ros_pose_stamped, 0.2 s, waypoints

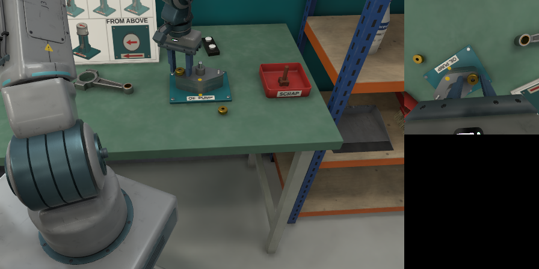R 565 52 71, 0 -1 -100, 1 100 -1, 40. Base. Camera -134 -303 625, 64 26 -73, 39 -92 0
pose: {position: {x: 0.5650, y: 0.0516, z: 0.0708}, orientation: {x: -0.007, y: -1.000, z: 0.003, w: 0.000}}
gripper: {position: 0.0397}
base: {forward: 0.0000, left: 0.0000, turn_left: 0.000}

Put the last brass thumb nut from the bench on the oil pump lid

pose: {position: {x: 0.5632, y: 0.0489, z: 0.0937}, orientation: {x: 0.092, y: -0.996, z: 0.004, w: 0.000}}
gripper: {position: 0.0447}
